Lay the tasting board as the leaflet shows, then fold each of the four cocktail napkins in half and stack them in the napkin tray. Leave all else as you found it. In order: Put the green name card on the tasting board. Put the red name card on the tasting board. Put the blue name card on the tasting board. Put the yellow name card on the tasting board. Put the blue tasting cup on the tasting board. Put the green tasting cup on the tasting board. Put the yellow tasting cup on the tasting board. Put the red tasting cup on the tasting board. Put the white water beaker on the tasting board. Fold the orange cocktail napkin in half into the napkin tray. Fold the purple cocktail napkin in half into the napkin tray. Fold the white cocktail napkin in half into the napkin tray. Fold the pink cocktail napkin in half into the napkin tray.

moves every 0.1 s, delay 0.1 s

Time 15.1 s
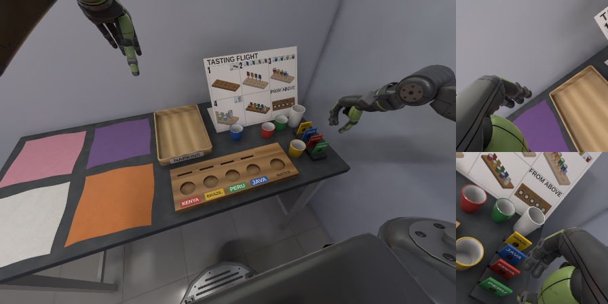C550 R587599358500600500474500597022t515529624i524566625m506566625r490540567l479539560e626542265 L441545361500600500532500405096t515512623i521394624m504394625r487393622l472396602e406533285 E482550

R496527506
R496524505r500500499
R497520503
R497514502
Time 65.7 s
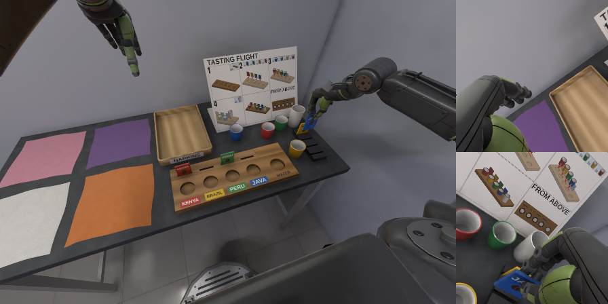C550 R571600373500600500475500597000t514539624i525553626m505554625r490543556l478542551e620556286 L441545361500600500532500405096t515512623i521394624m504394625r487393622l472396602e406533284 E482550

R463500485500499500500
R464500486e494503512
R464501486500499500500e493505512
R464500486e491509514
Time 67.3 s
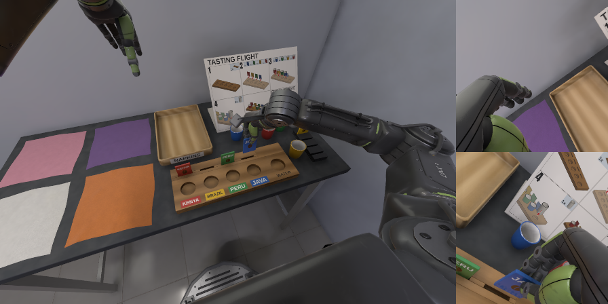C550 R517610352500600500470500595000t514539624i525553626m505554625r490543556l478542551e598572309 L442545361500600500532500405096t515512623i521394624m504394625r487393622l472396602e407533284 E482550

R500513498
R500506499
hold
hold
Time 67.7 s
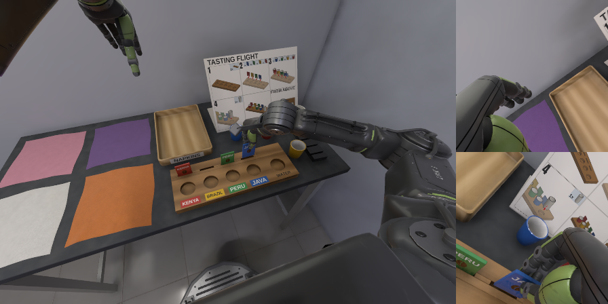C550 R517614352500600500470500595000t514539624i525553626m505554625r490543556l478542551e599574309 L442545361500600500532500405096t515512623i521394624m504394625r487393622l472396602e407533284 E482550

Ri497491496m500492496
hold
R499500499
R499501499500501500500
R499502499e498498502
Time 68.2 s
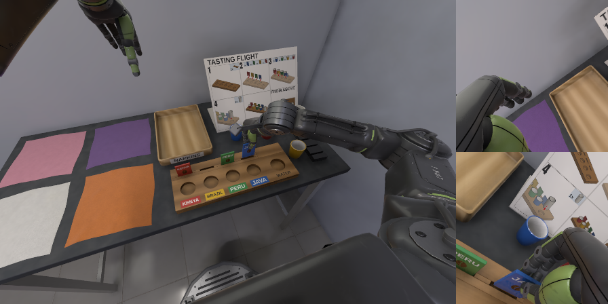C550 R516614352500600500470500596000t514539624i524553625m506554625r490543556l478542551e598574309 L442545361500600500532500405096t515512623i521394624m504394625r487393622l472396602e406533284 E482550

R498502499500501500500
R498502499
R499503498
R499503498
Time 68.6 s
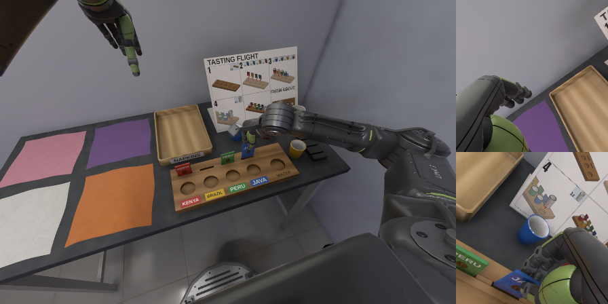C550 R516616352500600499472501596000t514539624i524553625m506554625r490543556l478542551e598574309 L442545361500600500532500405096t515512623i521394624m504394625r487393622l472396602e407533284 E482550

R499502499
R499502499
R499502499
hold
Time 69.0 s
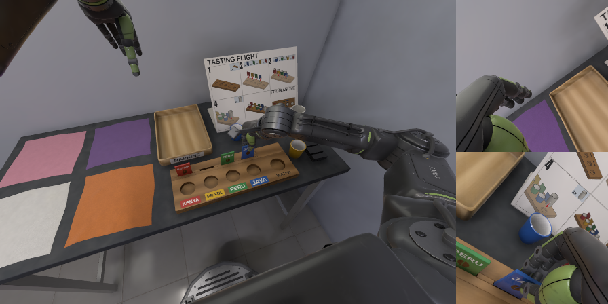C550 R516617352500600499472500596000t514539624i524553625m506554625r490543556l478542551e598575309 L442545361500600500532500405096t515512623i521394624m504394625r487393622l472396602e407533284 E482550

R500500498
hold
hold
hold
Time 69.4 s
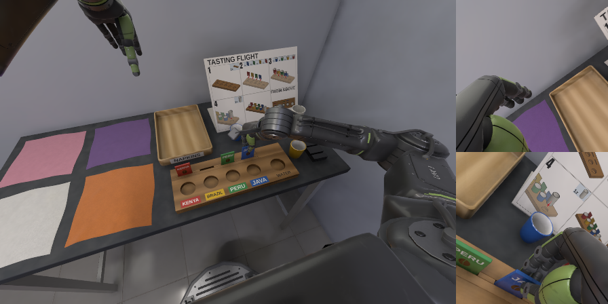C550 R516618352500600499472500596000t514539624i524553625m506554625r490543556l478542551e598575309 L442545361500600500532500405096t515512623i521394624m504394625r487393622l472396602e407533284 E482550

R499500499
R499501499
R499502499
R500502499
R500502499
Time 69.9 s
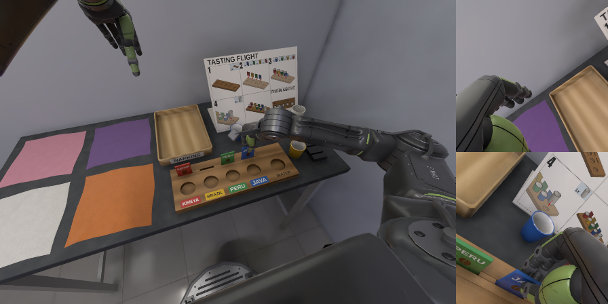C550 R516619352500600499472501596000t514539624i524553625m506554625r490543556l478542551e598575308 L442545361500600500532500405096t515512623i521394624m504394625r487393622l472396602e407533284 E482550

R500501499
R499500499
R499500499
hold
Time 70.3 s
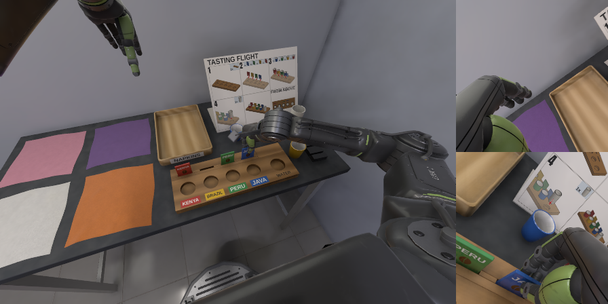C550 R516620353500600500472500596000t514539624i524553625m506554625r490543556l478542551e598575308 L442545361500600500532500405096t515512623i521394624m504394625r487393622l472396602e407533284 E482550

hold
Rt501508498i499495498m500496498
R499499498t501500500i500499500m500499500
Rt500498500i500502500m500502500
R499499499t500497500i500505500m500505500
Rt500496500i500507500m500506500r500499502l500499501
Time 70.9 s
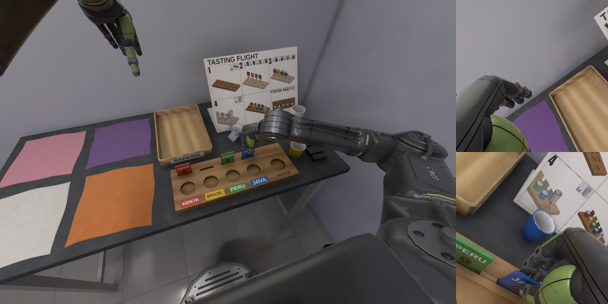C550 R516620352500600499472500596004t514536625i524555625m506556625r490543556l478542551e598575308 L442545361500600500532500405096t515512623i521394624m504394625r487393622l472396602e407533284 E482550

Rt500496500r500498504l501498505
Rt501498500r500499503l500499504
Rr500499506l501498504
Rm501500500r500499505l500499504
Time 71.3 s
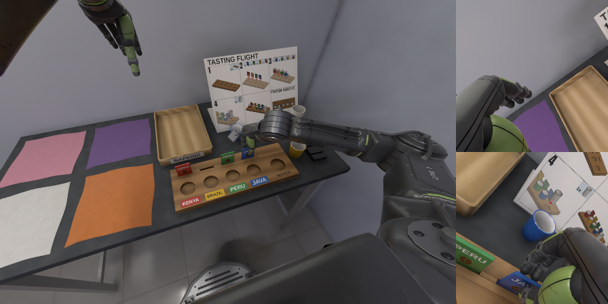C550 R516620352500600499472501596013t515533625i524561626m506561625r490541560l478540555e598575308 L442545361500600500532500405096t515512623i521394624m504394625r487393622l472396602e407533284 E482550

Rr500499505l501499504
Rr500500502
Rr500500502
Rl500500501
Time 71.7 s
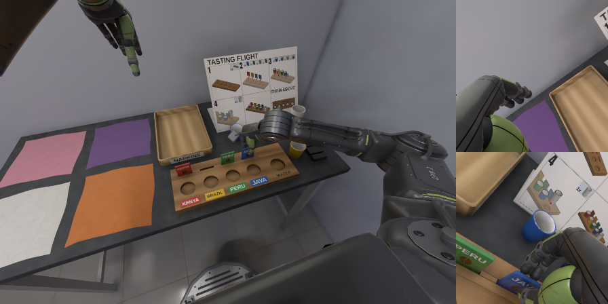C550 R516620352500600499472500596013t515533625i524561626m507561625r490540565l479539559e598575308 L442545361500600500532500405096t515512623i521394624m504394625r487393622l472396602e407533284 E482550

hold
hold
R500489498
R500478499
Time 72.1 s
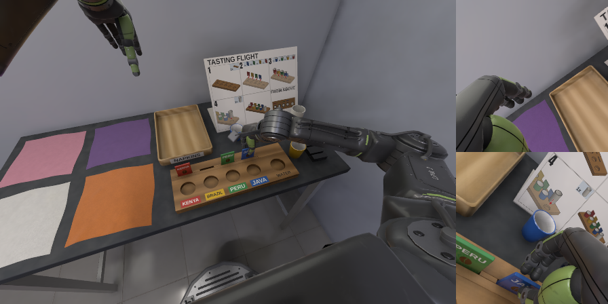C550 R516620352500600499472501596013t515533625i524561626m507561625r490540566l479539560e598575309 L442545361500600500532500405096t515512623i521394624m504394625r487393622l472396602e407533284 E482550

R503471501
R509471503500501499500
R520479509
R529489514
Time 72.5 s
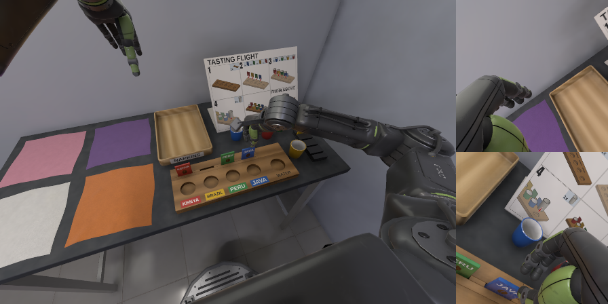C550 R519608354500600500472500596013t515533625i524561626m507561625r490540566l479539560e601570308 L442545361500600500532500405096t515512623i521394624m504394625r487393622l472396602e407533284 E482550

R534496517
R536498518500501500500
R537498518
R536498517
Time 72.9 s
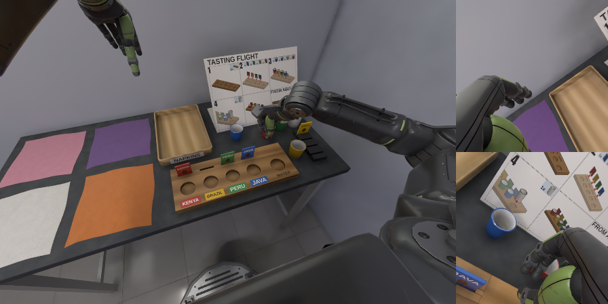C550 R535607362500600499473501596013t515533625i524561626m507561625r490540566l479539560e609565300 L442545361500600500532500405096t515512623i521394624m504394625r487393622l472396602e406533284 E482550

R536498518
R536498518501501500500
R537498518
R536498517500501500500
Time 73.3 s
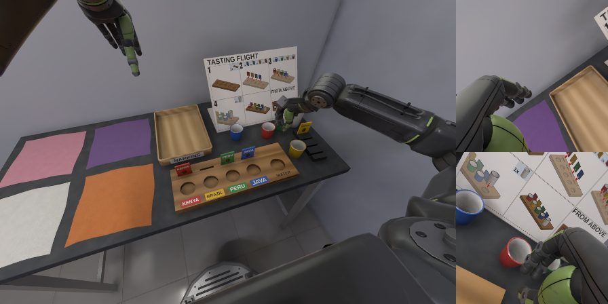C550 R551607371500600500474500597013t515533625i524561626m507561625r490540566l479539560e614562294 L442545361500600500532500405096t515512623i521394624m504394625r487393622l472396602e406533284 E482550

R536498517
R536498517
R535500518
R533502517500501500500
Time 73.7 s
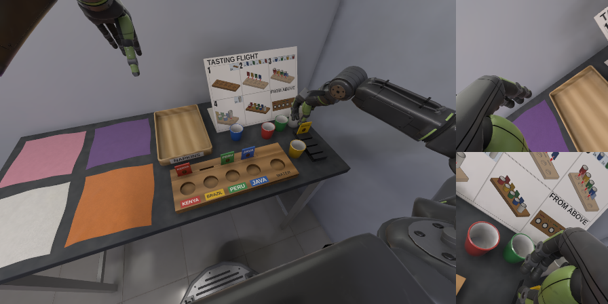C550 R567607379500600499475501597013t515533625i524561626m507561625r490540566l479539560e616560292 L442545361500600500532500405096t515512623i521394624m504394625r487393622l472396602e406533284 E482550

R526508515
R518514512e497501505
R511514508e497502504
R507509505
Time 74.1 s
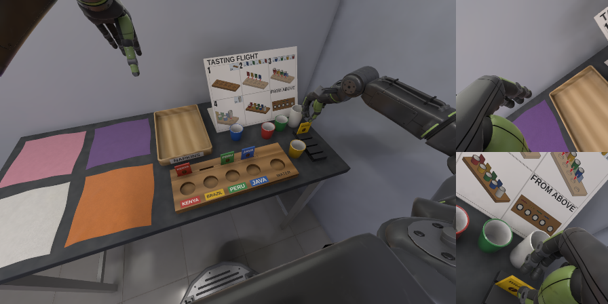C550 R578611386500600499476501597013t515533625i524561626m507561625r490540566l479539560e615561293 L441545361500600500532500405096t515512623i521394624m504394625r487393622l472396602e406533284 E482550

R503505501
hold
R499499499
hold
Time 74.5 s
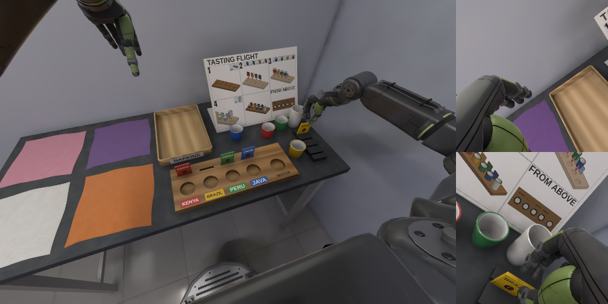C550 R579614387500600499476501597013t515533625i524561626m507561625r490540566l479539560e615562293 L442545361500600500532500405096t515512623i521394624m504394625r487393622l472396602e406533284 E482550

hold
R500500499
R500502499
R499504499
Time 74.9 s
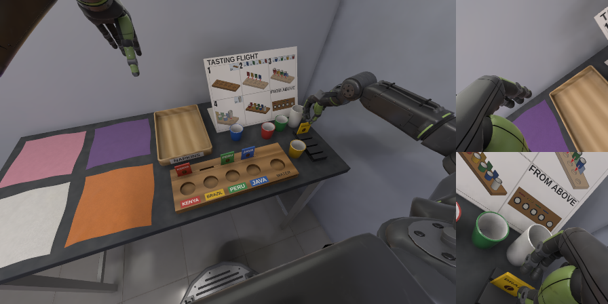C550 R579615387500600499476501597013t515533625i524561626m507561625r490540566l479539560e615562293 L442545361500600500532500405096t515512623i521394624m504394625r487393622l472396602e406533284 E482550

R499505500
R499506500
R500506499
R500506499
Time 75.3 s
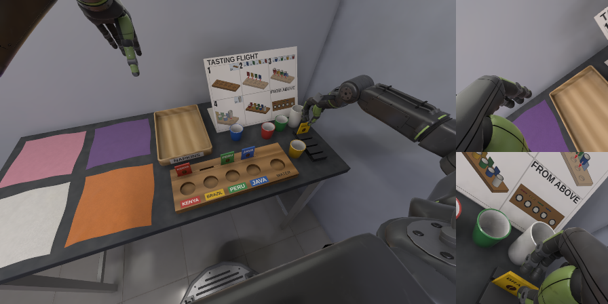C550 R579618388500600499476501597013t515533625i524561626m507561625r490540566l479539560e614563294 L442545361500600500532500405096t515512623i521394624m504394625r487393622l472396602e406533284 E482550

R499505499
R499505498
R499504498
R499502499
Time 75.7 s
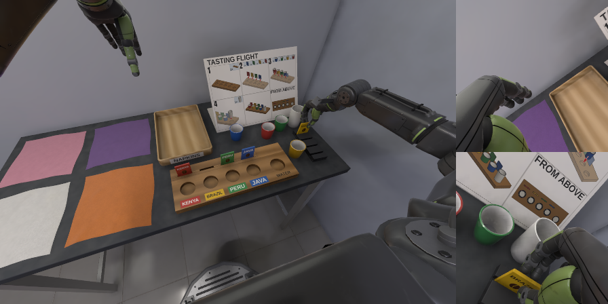C550 R579621388500600499476501597013t515533625i524561626m507561625r490540566l479539560e614564294 L442545361500600500532500405096t515512623i521394624m504394625r487393622l472396602e406533284 E482550

R499501499
hold
hold
R499499498
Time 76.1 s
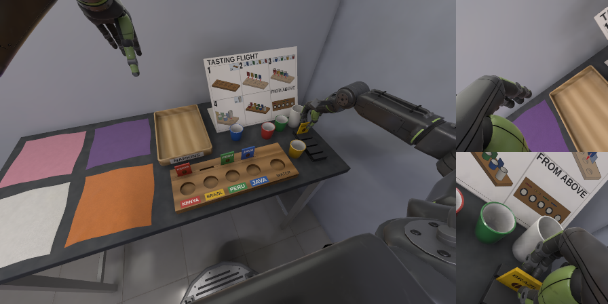C550 R579622388500600499476501597013t515533625i524561626m507561625r490540566l479539560e614564294 L442545361500600500532500405096t515512623i521394624m504394625r487393622l472396602e406533284 E482550

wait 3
Rt500506500i500494500m500495500
hold
Rt500506500i499494500m500494500
Rt500506500i499493500m500494500
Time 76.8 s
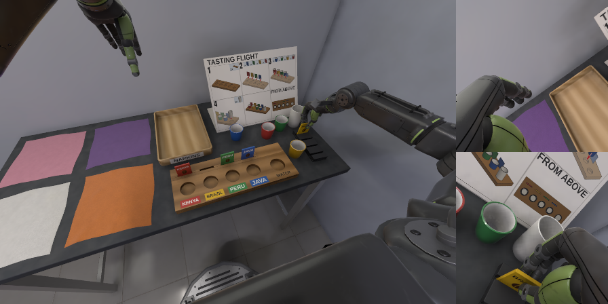C550 R579622388500600499476501597004t515538625i524556626m507556626r490540566l479539560e614564294 L442545361500600500532500405096t515512623i521394624m504394625r487393622l472396602e406533284 E482550

Rt500501499i500498499m500499499
R499499500t501508497i499496498m499497498r500500499l500501499
Rt502515494i498494497m499495497r500500497l501501498
R499498500t502519492i498492496m499492496l501500497
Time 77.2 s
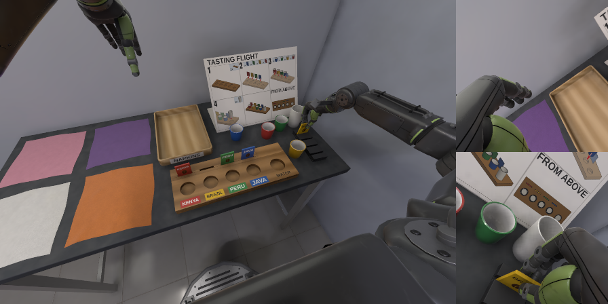C550 R579622388500600499476501597001t515539624i524554626m506555625r490540565l479539559e614564294 L442545361500600500532500405096t515512623i521394624m504394625r487393622l472396602e406533284 E482550

Rt502517493r500500497l501500497
Ri498491496r500500497
Rr500500497l500500498
Rr500500497l500500498
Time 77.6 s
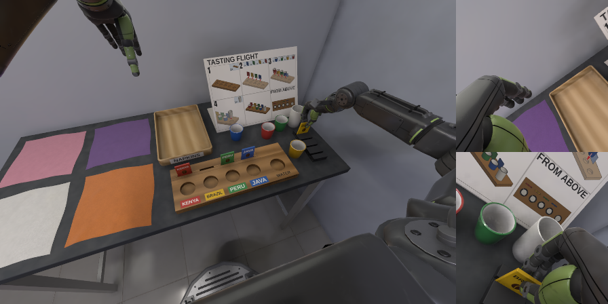C550 R579622388500600499476501597000t515540624i524555625m506555625r490540561l479539555e614564294 L442545361500600500532500405096t515512623i521394624m504394625r487393622l472396602e406533284 E482550

hold
Rr500500497l500501498
hold
R500494499
R500485499r499501499l500501498
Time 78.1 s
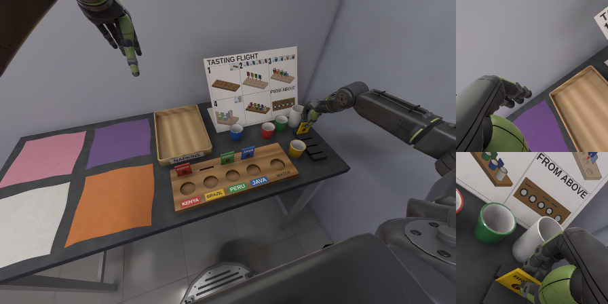C550 R579621388500600499476501597000t515540624i524555625m506555625r491540558l479540553e614564294 L442545361500600500532500405096t515512623i521394624m504394625r487393622l472396602e406533284 E482550

R499474498
R499466497
R498463496t501516494r500501499l500501499
R497462496
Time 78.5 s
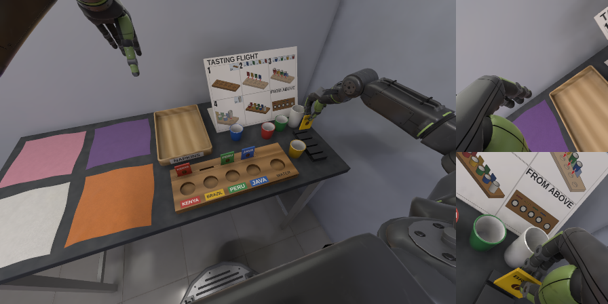C550 R579608388500600499476501597000t515540624i524555625m506555625r490541557l478541551e615561294 L442545360500600500532500405096t515512623i521394624m504394625r487393622l472396602e406533284 E482550

R491469493
R482481489r500502499
R474490486500499500500
R468495483
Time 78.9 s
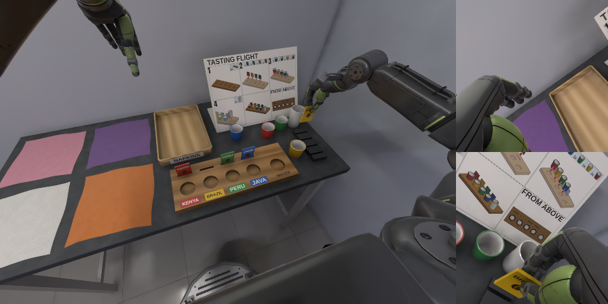C550 R572599384500600500475501597000t515540624i524555625m506555625r490543556l478542551e615559294 L441545361500600500532500405096t515512623i521394624m504394625r487393622l472396602e406533284 E482550

R465498482
R465499482
R466499482500499500500
R465499482e494500509
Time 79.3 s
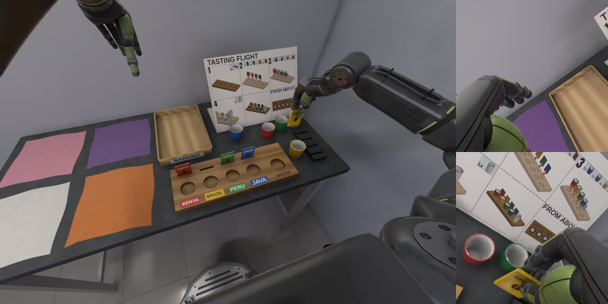C550 R557599376500600500474500597000t515540624i524555625m506555625r490543556l478542550e614561295 L442545361500600500532500405096t515512623i521394624m504394625r487393622l472396602e406533284 E482550

R465498482e493501510
R466497482500499500500
R465498482
R465499482
